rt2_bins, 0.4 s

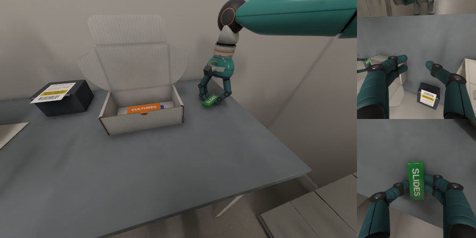R 535 -236 779, -3 5 -100, 82 57 1, 27, tips 0 -22 145, 12 22 146, -12 22 146. L 341 244 936, 7 -35 -94, 3 94 -34, 37, tips 0 28 145, 12 -27 147, -12 -26 146. Base. Head -14 42. Camera 189 -20 1024, 72 -18 -67, -24 -97 0

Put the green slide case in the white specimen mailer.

0 114 143 189 128 128 105 230 128 128 128 128 128 128 128 128 128 128 128 128 128 128 128 180 128 128 128 128 128 128 128 128 128 128 128 128 128 128
